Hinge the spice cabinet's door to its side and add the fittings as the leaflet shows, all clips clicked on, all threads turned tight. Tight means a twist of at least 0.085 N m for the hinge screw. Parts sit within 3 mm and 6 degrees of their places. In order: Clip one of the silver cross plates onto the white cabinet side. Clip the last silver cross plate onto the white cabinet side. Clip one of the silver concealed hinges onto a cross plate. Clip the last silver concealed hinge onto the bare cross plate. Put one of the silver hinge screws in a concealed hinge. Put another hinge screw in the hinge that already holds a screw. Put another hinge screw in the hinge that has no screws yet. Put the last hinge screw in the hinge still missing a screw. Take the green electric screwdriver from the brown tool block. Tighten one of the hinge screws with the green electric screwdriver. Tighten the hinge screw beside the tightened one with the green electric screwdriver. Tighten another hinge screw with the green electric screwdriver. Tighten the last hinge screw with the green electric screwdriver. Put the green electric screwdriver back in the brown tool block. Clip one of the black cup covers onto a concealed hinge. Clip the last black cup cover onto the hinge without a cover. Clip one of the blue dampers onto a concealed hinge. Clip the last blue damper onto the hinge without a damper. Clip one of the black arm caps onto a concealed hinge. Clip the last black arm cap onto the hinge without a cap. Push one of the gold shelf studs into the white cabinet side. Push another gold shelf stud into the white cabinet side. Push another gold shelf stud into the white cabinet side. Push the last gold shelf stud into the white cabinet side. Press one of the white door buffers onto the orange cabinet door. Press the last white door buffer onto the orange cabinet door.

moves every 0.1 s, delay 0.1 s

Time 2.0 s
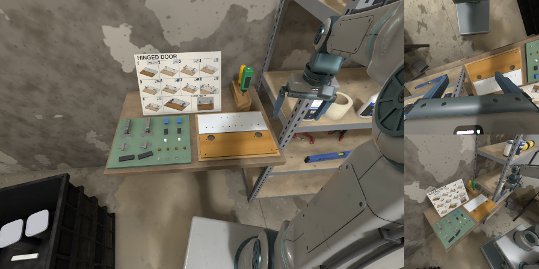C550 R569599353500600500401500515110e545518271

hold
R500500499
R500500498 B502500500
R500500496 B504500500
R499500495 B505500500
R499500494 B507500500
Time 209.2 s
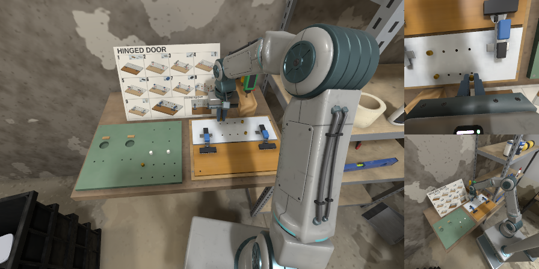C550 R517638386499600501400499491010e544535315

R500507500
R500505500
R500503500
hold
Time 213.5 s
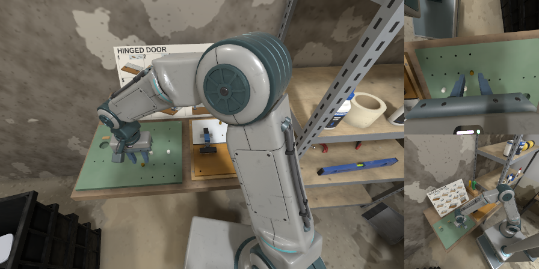C550 R445638334500600500400500491030e512532301

R501502500
hold
hold
hold
R500506500
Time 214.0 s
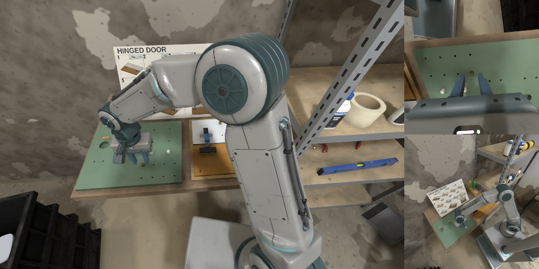C550 R444638334499600499400499491030e511532302

R500513500e498505508
R500515500
R500512500
R500507500
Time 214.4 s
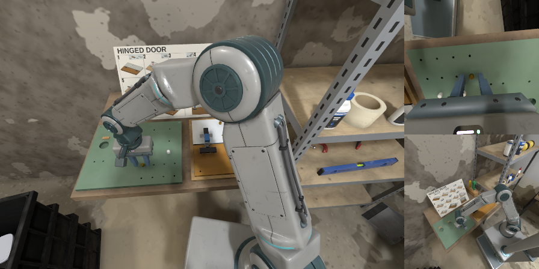C550 R444643334499600499400499491030e511534304

hold
hold
R501499500500500500470
hold
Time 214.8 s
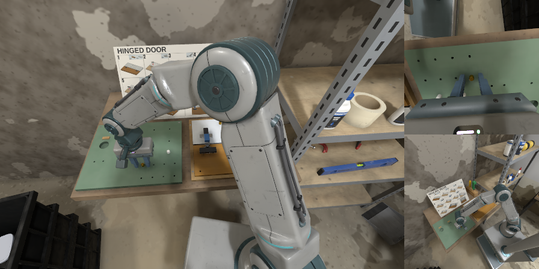C550 R444644334499600499400499491030e510535305

hold
hold
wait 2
R500491500
R502482501
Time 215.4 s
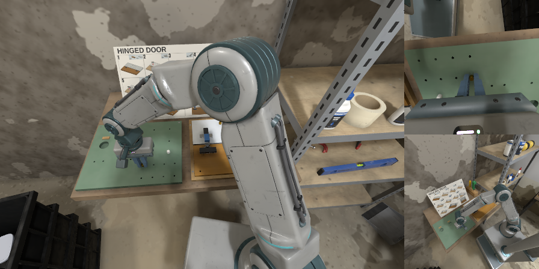C550 R444644334499600499400499491010e510534305

R512471505
R524467511
R537473517
R546484521
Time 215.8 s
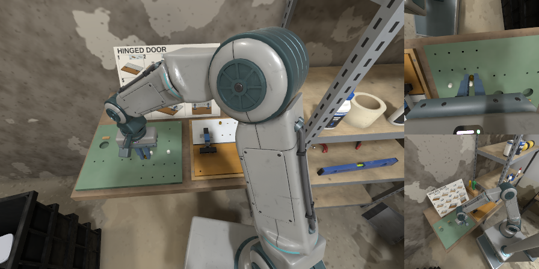C550 R451633337499600500400499491010e516530301

R550495524
R551498524
R551500524
R551500524
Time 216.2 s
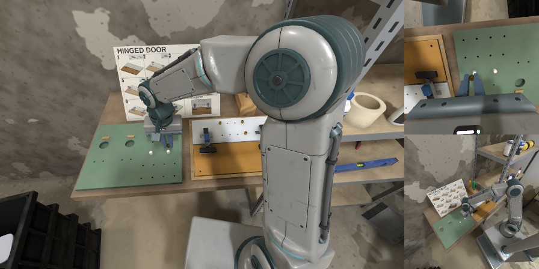C550 R471630347499600500400499491010e526526297

R551500524
R551500524
R551500524
R552500524
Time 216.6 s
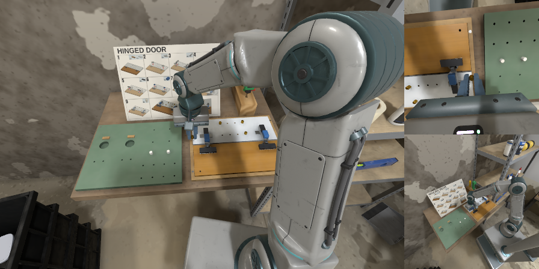C550 R489630356499600500400499491010e533525296

R551502524
R549504523
R543509520
R534513515
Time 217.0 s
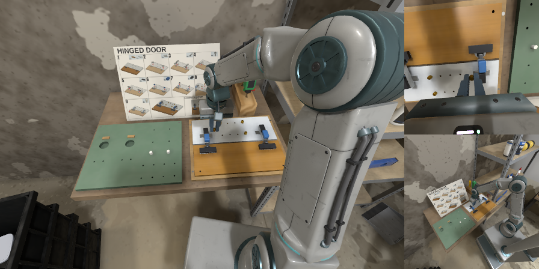C550 R511631367499600500400499491010e540525298

R519513509
R507509504
R500505500
hold
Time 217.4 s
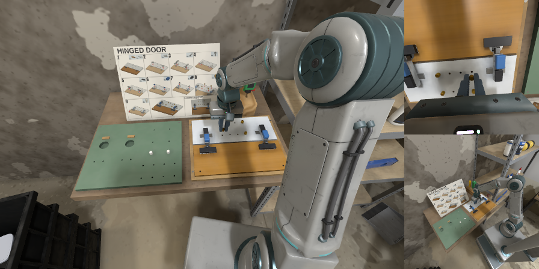C550 R518636370499600500400499491010e543527302

R500500500
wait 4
R500506500
R500512500
R500513500
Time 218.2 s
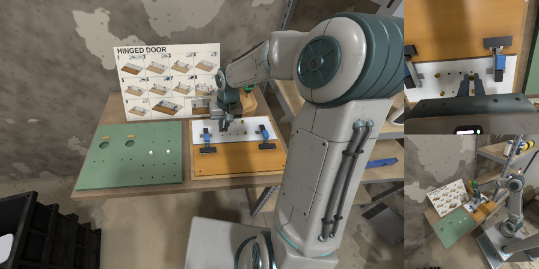C550 R518637370499600500400499491010e543527303

R500510500
R500507500
R500506500
hold
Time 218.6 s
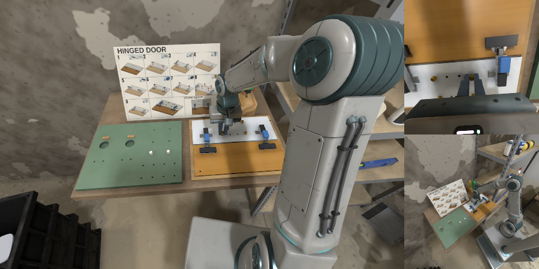C550 R518641370499600500400499491010e543529305

hold
R500500500
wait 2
R500502500
R500504500
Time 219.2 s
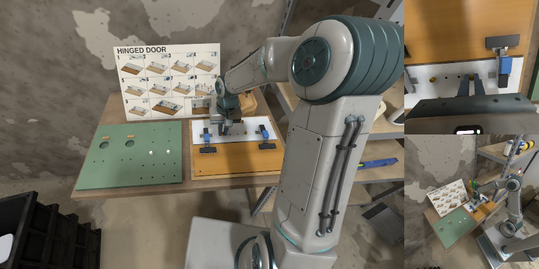C550 R518642370499600500400499491010e543529306

R500506500
R500505500
R500504500
hold
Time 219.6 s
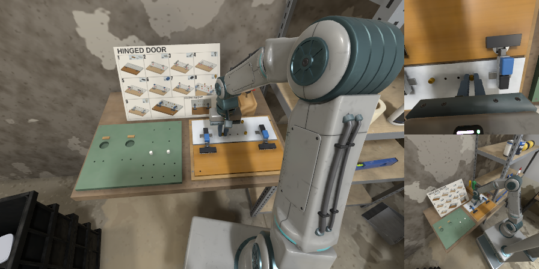C550 R518644370499600500400499491010e542529307

hold
R500502500
R500500500499500500512
hold
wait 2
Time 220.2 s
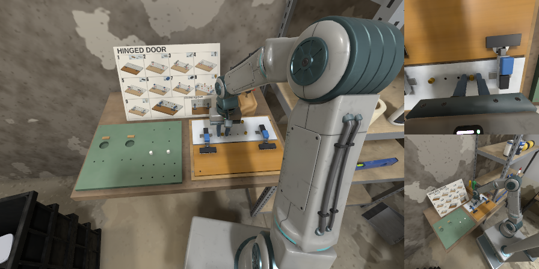C550 R518643370499600499400499491022e543530307

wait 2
R500491500
R498482499500500500508
R488473495
R476470490
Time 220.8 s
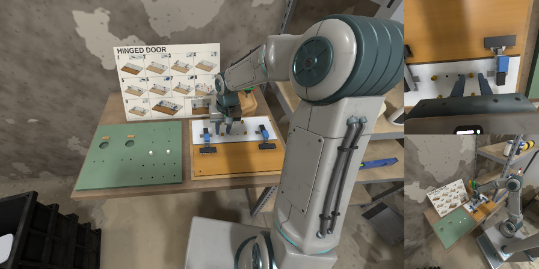C550 R517639370499600499400499491030e542528305

R462477485
R454487481
R449496480500500500500
R449498480e487500499
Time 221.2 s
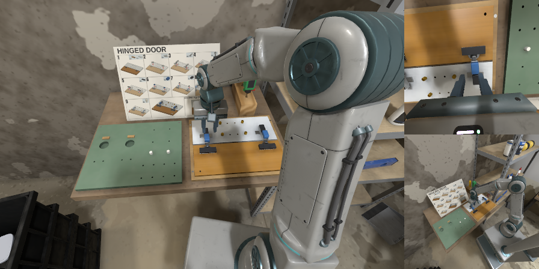C550 R504631364499600499400499491030e538525299

R449500480
R450501480
R449504480
R451507481
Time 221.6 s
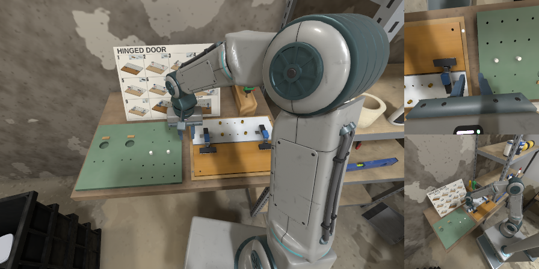C550 R484631356500600499400500491030e532526299

R460514484
R471518488
R484516493
R494510498
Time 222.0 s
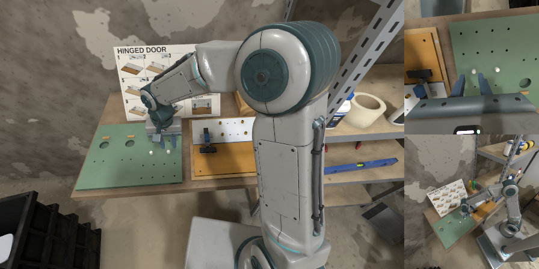C550 R467636349500600499400500491030e524529302

R500505500
hold
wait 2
R500499500501500500500
hold
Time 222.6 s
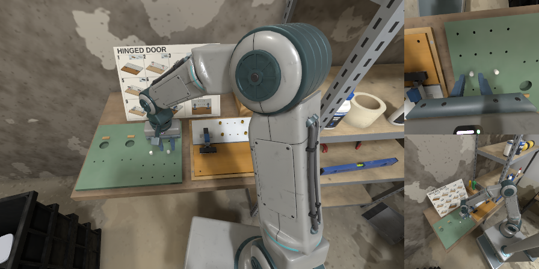C550 R466639349499600499400499491030e523530304

hold
hold
R500507500
R500513500
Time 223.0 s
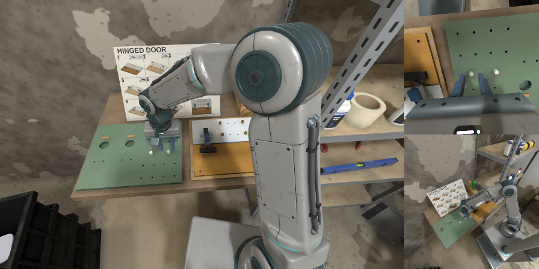C550 R466639349499600500400499491030e522530303

R500515500
R500512500
R501507500
hold
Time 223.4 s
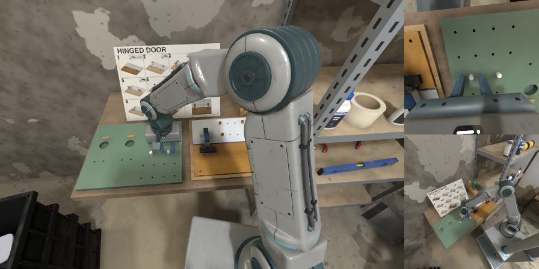C550 R465644349499600500400499491030e521531306

hold
R500500500500500500470
hold
hold
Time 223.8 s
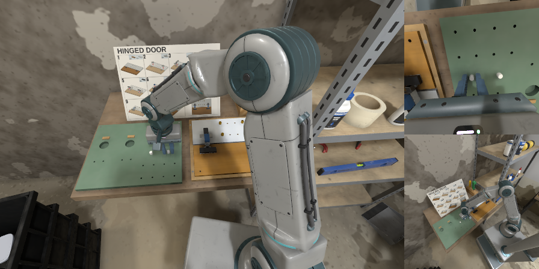C550 R466644349499600500400499491011e521532306

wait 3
R500491500
R503481499
R514470498
R527467496
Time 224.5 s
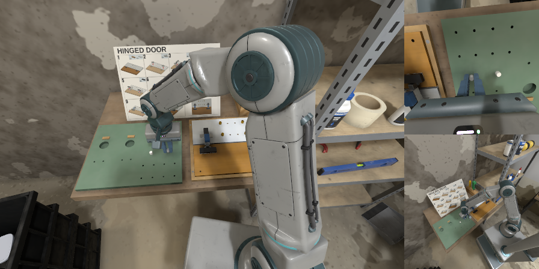C550 R466642349499600500400499491010e522530304

R541474494
R550485493
R555494493
R557498492
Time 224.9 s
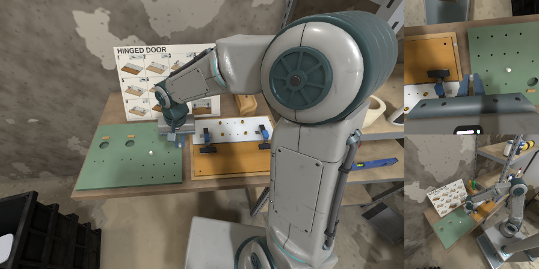C550 R481631347499600500400499491010e531524293

R557500492
R556500492
R556500492
R556500492500500500500
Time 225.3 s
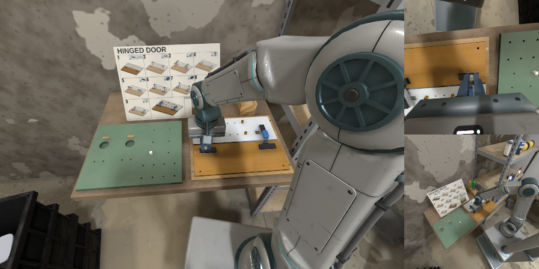C550 R504630344499600500400499491010e537520281

R556500492
R557500492
R557500492
R556500492
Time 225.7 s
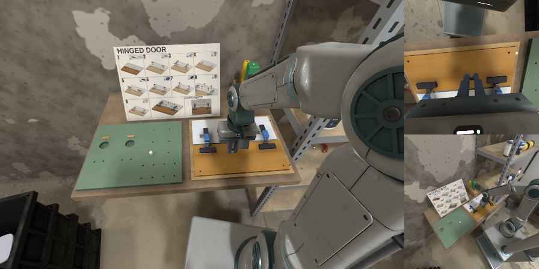C550 R526630341499600501400499491010e540518272

R556500493
R556500492
R557502492
R555504492
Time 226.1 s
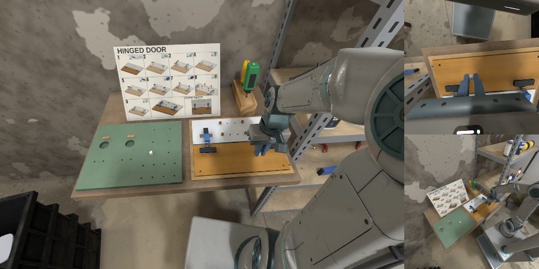C550 R549631338499600501400499491010e542517269

R548509494
R537513495
R521513497
R508510499
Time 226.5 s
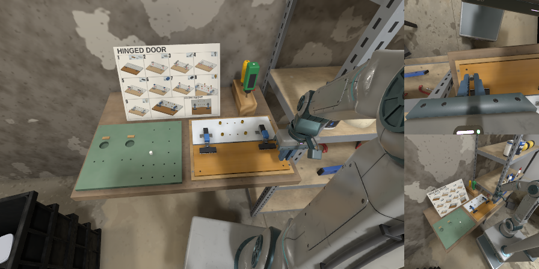C550 R569634335499600500400499491010e546518272

R501505500
hold
hold
hold
hold
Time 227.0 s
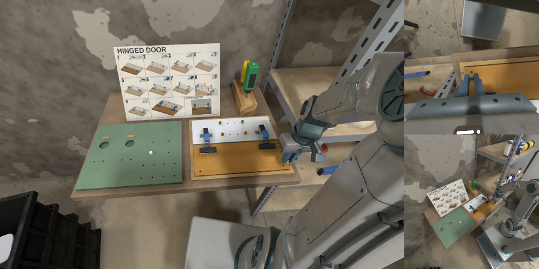C550 R571636335499600501400499491010e548518275

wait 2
R500506500
R500512500
R500513500
R500510500
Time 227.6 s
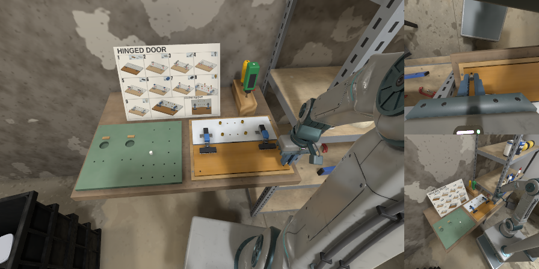C550 R571640335499600500400499491010e548519276

R500507500
R500506500
hold
hold
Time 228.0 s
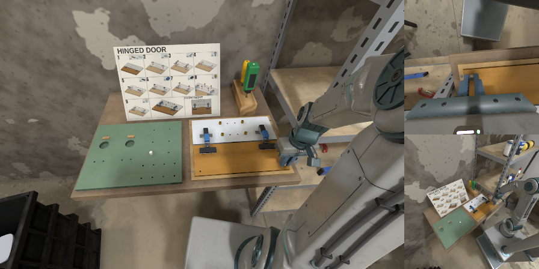C550 R571642335499600500400499491010e550519279

hold
R500500500
hold
R500502500
R500505500
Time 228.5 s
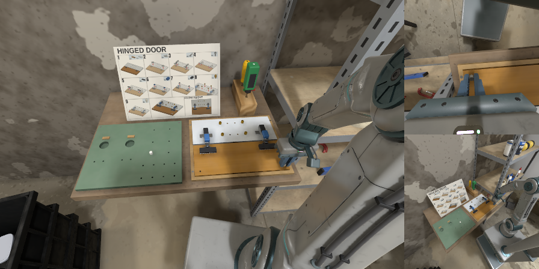C550 R571642335499600501400499491010e550519279

R500508500
R500508500
R500509500
hold
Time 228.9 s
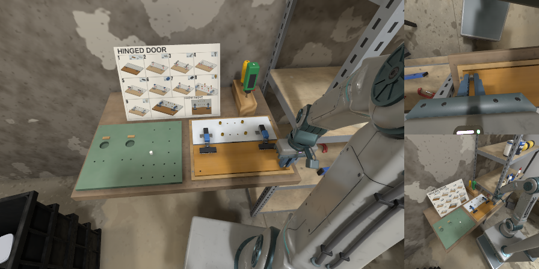C550 R571644336500600501400500491010e550520281

R500507500
R500503500
R500500500
R500497500
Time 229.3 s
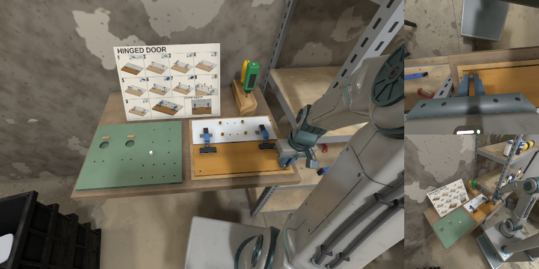C550 R571644335499600501400500491010e550520280

R500496500
R500496500
hold
hold
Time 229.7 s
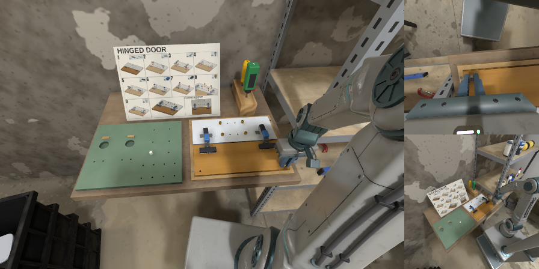C550 R571643335499600500400499491010e550520279

hold
R500500500
R500502500500500500512
hold
R500500500
hold
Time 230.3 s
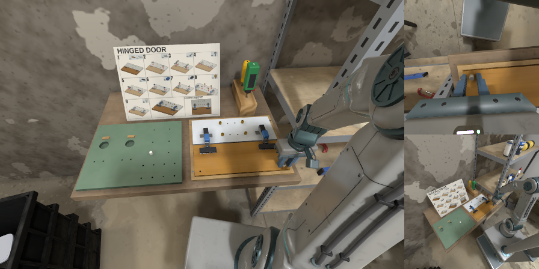C550 R571644335500600500400500491022e550520280

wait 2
R500491500
R497481500500500500508
R484472502
R468470503
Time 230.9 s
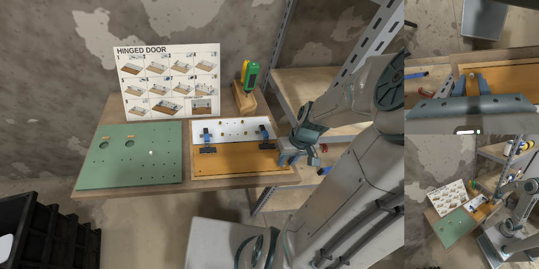C550 R571641335499600500400500491027e549519277

R454478505
R446489506
R443497507
R442499507
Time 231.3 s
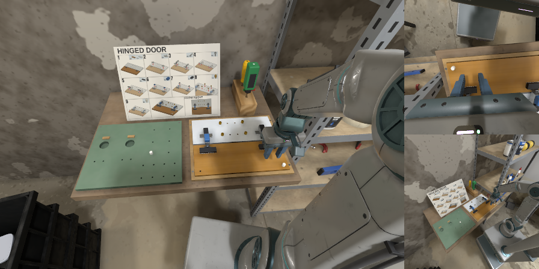C550 R554631337500600501400500491030e543517269

R442500506
R441500506
R441500507
R442500507
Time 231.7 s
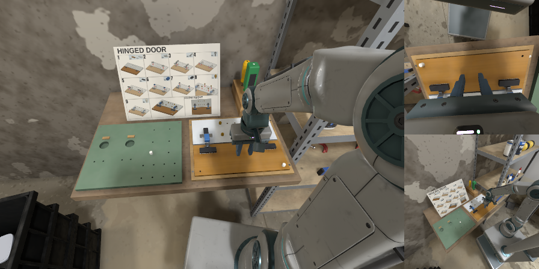C550 R530631339500600500400500492030e540518271

R442501507
R442501506
R442500506
R442500506
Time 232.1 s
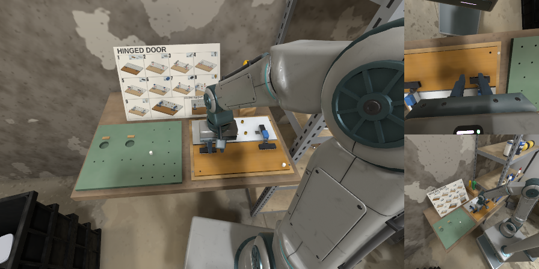C550 R507631342500600500400500491030e537519279

R442500507e488509530
R442500507
R442500507
R441501506
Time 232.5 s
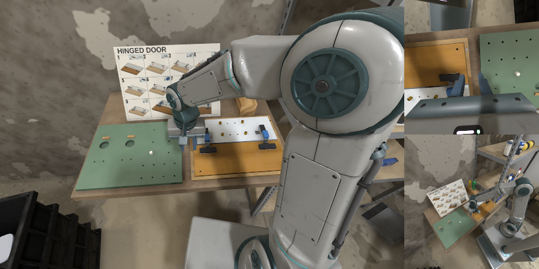C550 R483631344500600500400500492030e532523290

R442503506
R445507506
R452513505
R463518504
